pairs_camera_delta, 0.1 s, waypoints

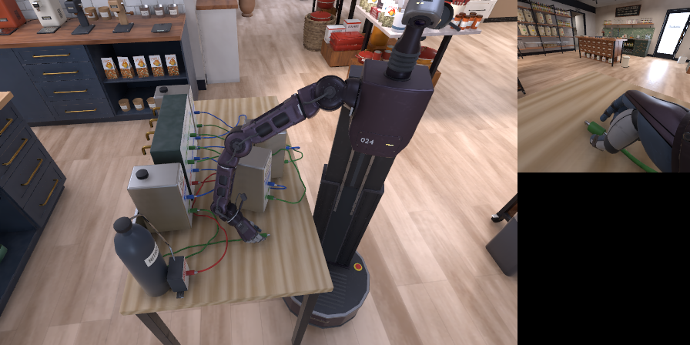R 10 240 1092, 57 38 73, 42 63 -66, 15, tips 13 20 104, 13 59 105, 5 37 62, -8 34 55, -18 33 50. Base. Camera 1830, 0 -70 -71

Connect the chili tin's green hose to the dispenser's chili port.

position x=+2 y=+8 z=+8 rotation rx=-0.1 ry=-0.1 rz=-0.4 grip=+1 thumb thumb_x=+0 thumb_y=-1 thumb_z=+0 index index_x=+0 index_y=+0 index_z=+0 middle middle_x=+0 middle_y=+0 middle_z=+0 ring ring_x=+0 ring_y=+0 ring_z=+0 little little_x=+0 little_y=+0 little_z=+0 | base forward=+0 left=+0 turn_left=+0.0
